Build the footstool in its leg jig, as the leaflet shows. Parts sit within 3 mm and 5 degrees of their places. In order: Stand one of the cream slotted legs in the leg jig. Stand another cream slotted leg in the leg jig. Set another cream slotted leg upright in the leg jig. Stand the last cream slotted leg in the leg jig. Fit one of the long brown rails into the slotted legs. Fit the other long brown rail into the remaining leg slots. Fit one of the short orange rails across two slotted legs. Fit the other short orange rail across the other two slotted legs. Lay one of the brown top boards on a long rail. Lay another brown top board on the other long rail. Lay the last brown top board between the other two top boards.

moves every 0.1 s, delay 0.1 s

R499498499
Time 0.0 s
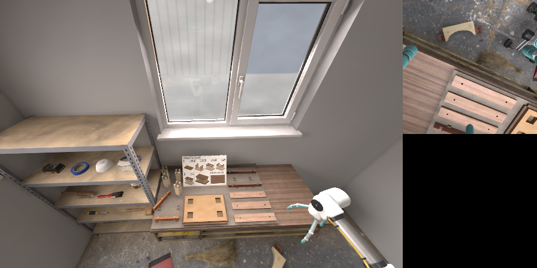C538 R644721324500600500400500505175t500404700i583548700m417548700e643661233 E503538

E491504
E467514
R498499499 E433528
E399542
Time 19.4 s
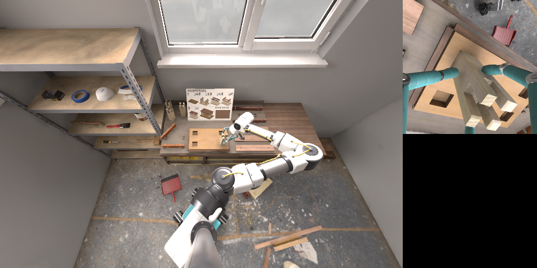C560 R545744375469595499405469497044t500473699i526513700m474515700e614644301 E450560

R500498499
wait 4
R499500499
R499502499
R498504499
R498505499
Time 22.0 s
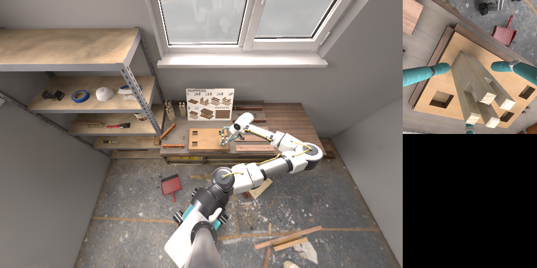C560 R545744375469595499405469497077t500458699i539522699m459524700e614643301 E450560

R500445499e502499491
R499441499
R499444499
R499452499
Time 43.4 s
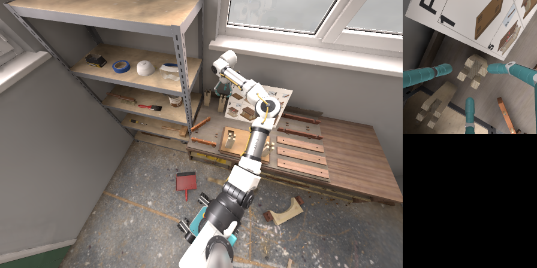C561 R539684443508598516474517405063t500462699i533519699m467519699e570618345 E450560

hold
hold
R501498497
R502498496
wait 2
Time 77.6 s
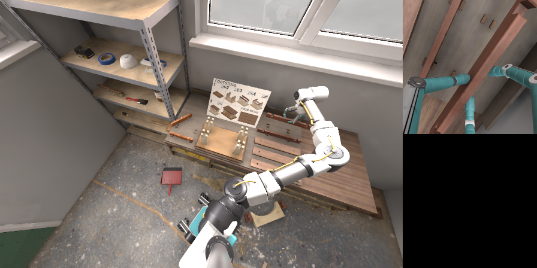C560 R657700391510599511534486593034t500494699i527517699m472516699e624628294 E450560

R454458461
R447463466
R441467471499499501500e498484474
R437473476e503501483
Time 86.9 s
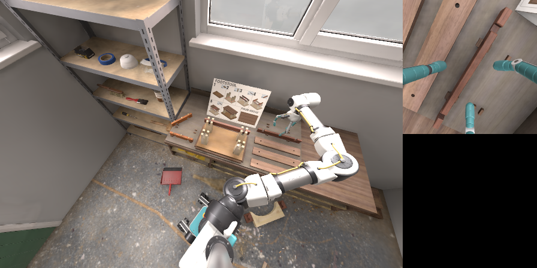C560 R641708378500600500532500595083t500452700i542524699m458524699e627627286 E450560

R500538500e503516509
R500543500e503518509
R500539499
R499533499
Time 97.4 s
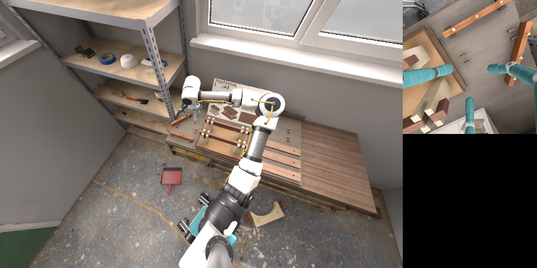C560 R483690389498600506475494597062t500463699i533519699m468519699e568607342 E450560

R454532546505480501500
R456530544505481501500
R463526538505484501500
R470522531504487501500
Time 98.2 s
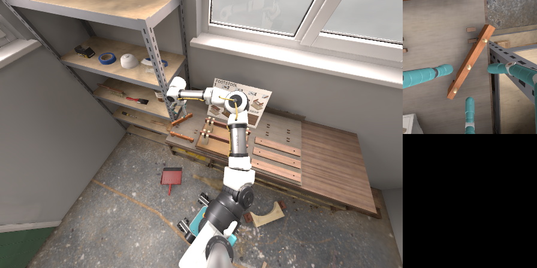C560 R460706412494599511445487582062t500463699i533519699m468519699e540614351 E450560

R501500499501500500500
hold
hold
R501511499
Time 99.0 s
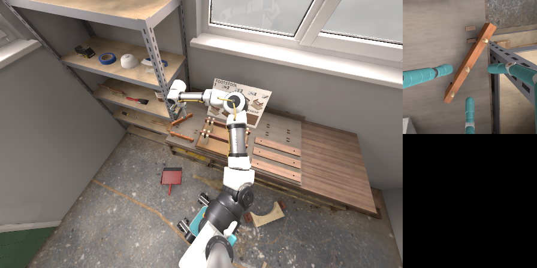C560 R459712413494599512444486582062t500463699i533519699m468519699e539616352 E450560

R500533499
R501521499
hold
hold
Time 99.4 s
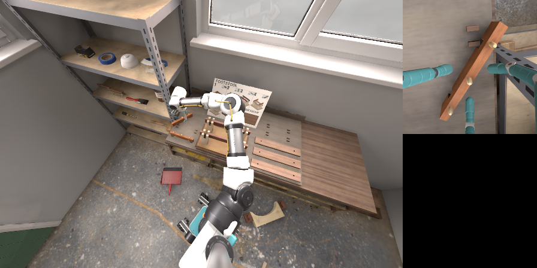C560 R459724414494599513444486582062t500463699i533519699m468519699e537621354 E450560

hold
hold
R500499498t500514501i484491500m515491500
hold
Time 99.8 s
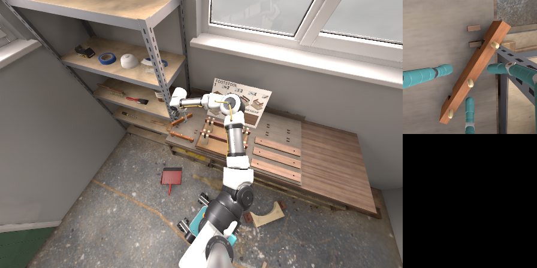C560 R459725414494599513444486582061t500463699i533519699m468518699e537621354 E450560

Rt500515501
Rt500515499
hold
hold
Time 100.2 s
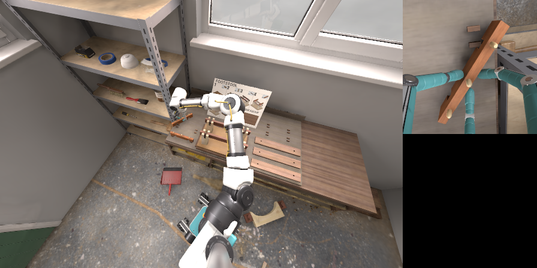C560 R459725414494599513444486582025t500484700i517510699m482510699e537621354 E450560

Rt500508499
Rt500511498i500497500m501498500
Rt500513497i500495500m501496500
Rt500513495i500493499m502494499
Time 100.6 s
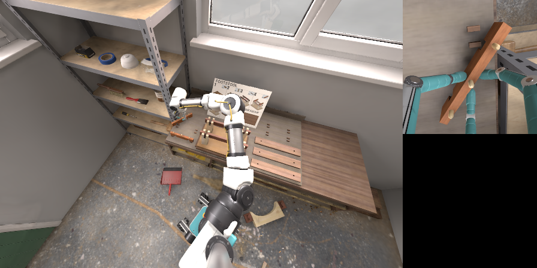C560 R459725414494599513444486582023t500488701i517513700m482513700e537621354 E450560

Rt500513495i500490499m502491499
Rt500513494i499488498m502489498
hold
hold
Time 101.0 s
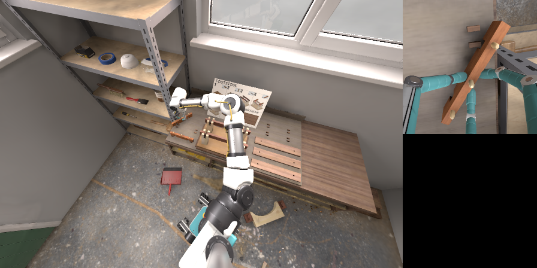C560 R459725414494599513444486582023t500488700i518511700m483512700e537621354 E450560

R501490498
R503481497500499500500
R509471492500495500500
R519466485500491499500
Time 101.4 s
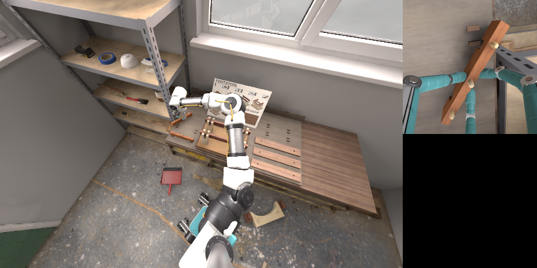C560 R460722414493599513444486582023t500488700i518510700m483511700e538620353 E450560

R529461478500486499500
R536456473499483499500
R539453470499480500500
R540452469499479499500
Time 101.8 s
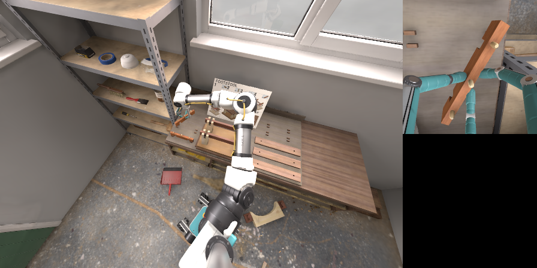C560 R468710407492599512432486572023t500488700i518510700m483511700e550616351 E450560

R540452469499479499500
R540451468499479499500
R540451468500480499500
R541451467500480499500
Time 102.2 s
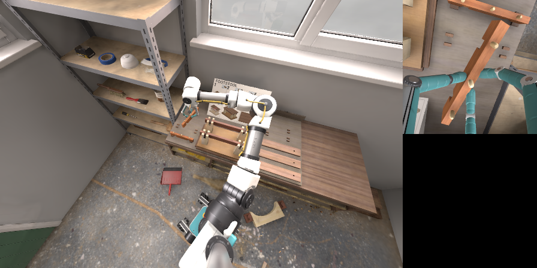C560 R480694398490599509417486555023t500488700i518510700m483511700e568616347 E450560

R542453466500481500500
R544457465499484500500
R546464462499489499500
R548472461499494499500
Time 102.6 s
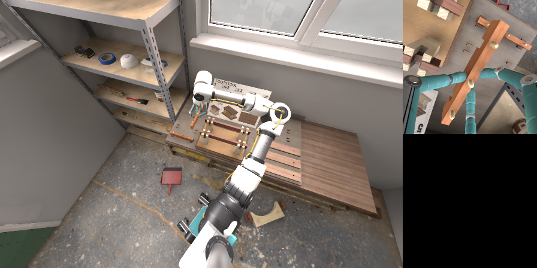C560 R493680388487599507408486537023t500488700i518510700m483511700e584623343 E450560

R546485462
R541498467
R530510476
R518517484
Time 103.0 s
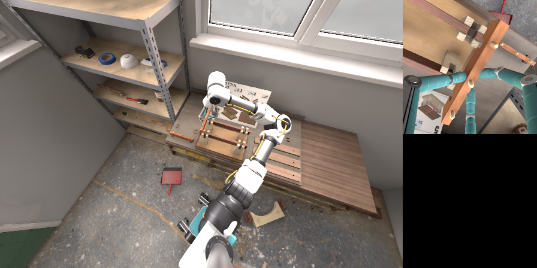C560 R507675377487599507407486534023t500488700i518510700m483511700e594641342 E450560

R509514491
hold
hold
hold
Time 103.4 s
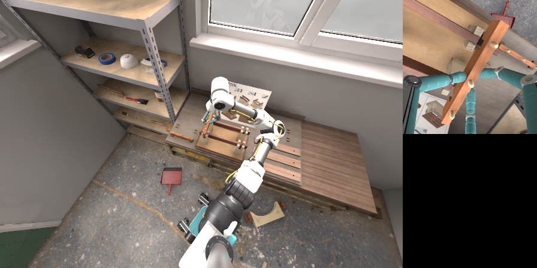C560 R510679374488599506407486534023t500488700i518510700m483511700e595654342 E450560

R501500498
hold
R501502498
R500507498500501501500
R500511498
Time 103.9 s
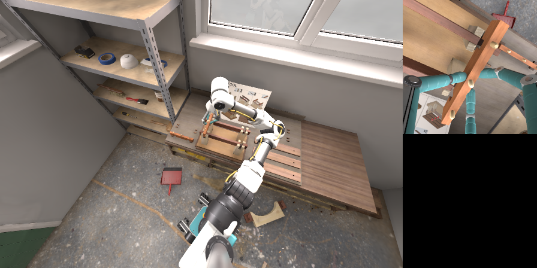C560 R510680374488599506407487534023t500488700i518510700m483511700e595655342 E450560

R500513498
R500514498
R500515498
R501517498
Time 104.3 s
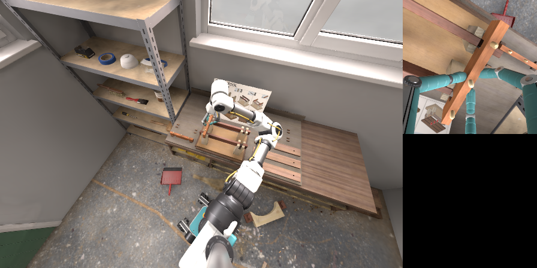C560 R510684374487599506407486535023t500488700i518510700m483511700e594660343 E450560

R501518498e500513499
R501518498e501513498
R501518498e503510497
R501515498e501507498
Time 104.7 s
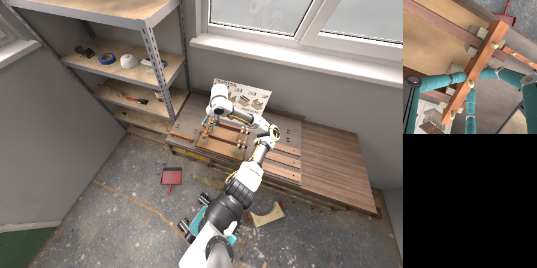C560 R510689374487599506407486535023t500488699i518510700m483512700e594666342 E450560

Re503501498
hold
hold
hold
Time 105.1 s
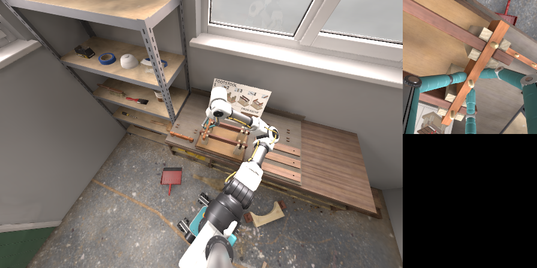C560 R510693374487599506407486535022t500488699i518510700m483512700e594669342 E450560

hold
Rt500486499i507504500m493504500
Rt500489498i511506500m489506500
Rt500489498i513508500m487508500
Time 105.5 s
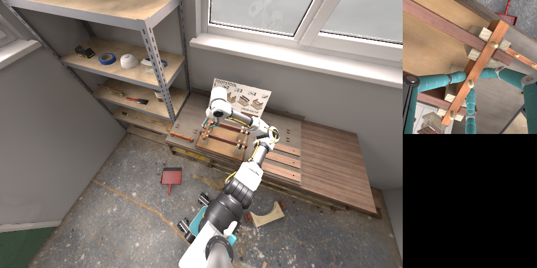C560 R510693374487599506407486535029t500483698i521511700m481513699e594669342 E450560

Rt500491500m488507500
Rt500496502i509503502m489504502
Rt500499502i507499503m490501503
Rt500503501i506496504m493497504
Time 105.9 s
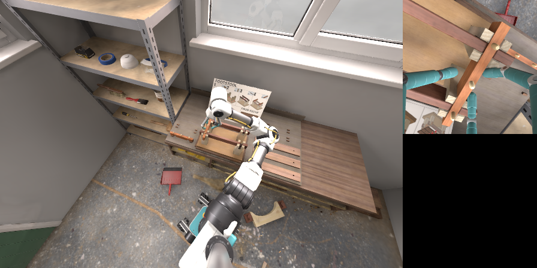C560 R510693374487599506407486535043t500472699i523516699m478517698e594669342 E450560

R500501499i505493504m495494504
R500502499500500500500i504492503m496493504
Ri503492501m498493502
Ri503495498m498495499
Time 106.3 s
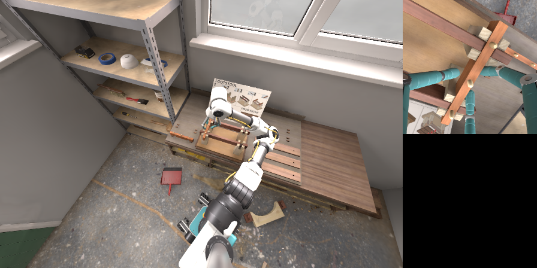C560 R510693375487599506407485535036t500475699i522510703m479512702e594669342 E450560

Ri504499496m497498497
Ri506505496m494504496
Ri505508496m493507496
R501494498i502503500m497503500
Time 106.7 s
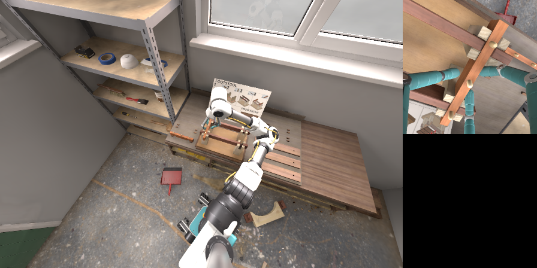C560 R510693375487599506407486535036t500475699i523511698m480512698e594669342 E450560

R501482498i499496503m501497503
R497473501500504500500t500499500i500495503m501496503
R490471504499511500500t500498500i501497502m500497502
R482477508497518500500t500495500i504503500m495502500
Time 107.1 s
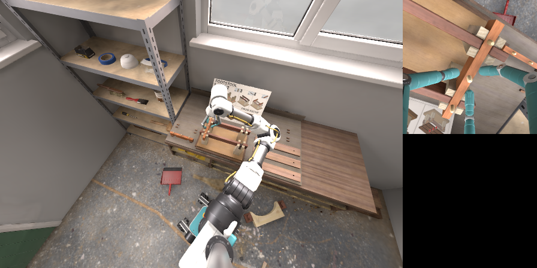C560 R510688375487599506408486537036t500474699i523509700m479511700e594665342 E450560

R475486510496523499500t500490500i507507500m490506500
R471494511496525499500t500489500i508508499m489507499
R469500510497525499500t500493501i506506500m493505500
R468505509497525500500t500498500i503503500m497503500
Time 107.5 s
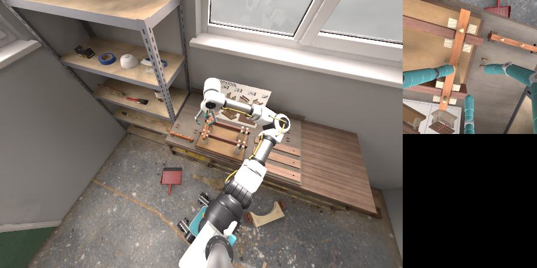C560 R502684378490599505419489558058t500463699i531517699m469517700e593642342 E450560

R468509507497525500500
R468512505497525500500
R469515502498525500500
R470517500498525500500
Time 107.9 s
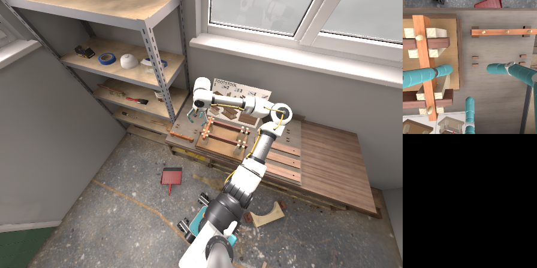C560 R492687381493600503438493578062t500463699i533518700m468519700e585623342 E450560

R471519498498526500500
R472519496498526499500e464480507
R473520494498526499500e463483507
R474521492498525499500
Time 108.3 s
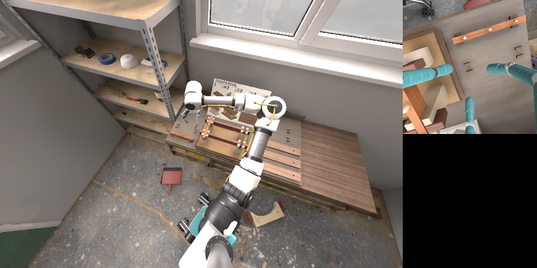C560 R483693381495600503463495593062t500463699i533518700m468519700e575614343 E450560

R474521491498525499500
R475521489498525499500
R475520488498525499500
R475519487498526499500
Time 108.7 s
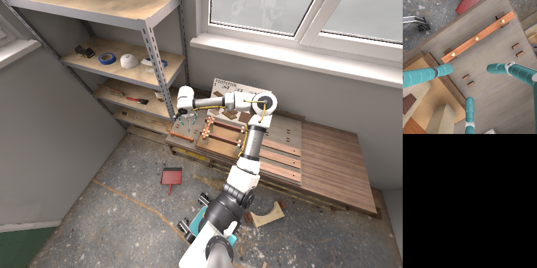C560 R475700378497600502490498599062t500463699i533518700m468519700e565609345 E450560

R473517487499526499500
R471514488499526499500
R470509490499525498500
R475505493499521499500
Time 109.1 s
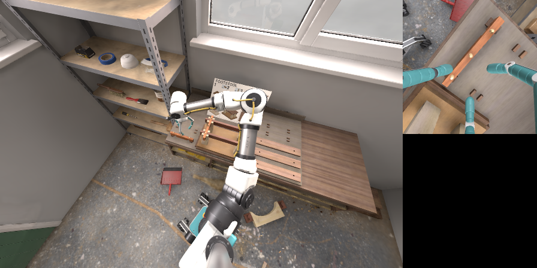C560 R467706374499600500519500598062t500463699i533518700m468519700e554605345 E450560

R483502495
R493500498500506500500
hold
R501499499
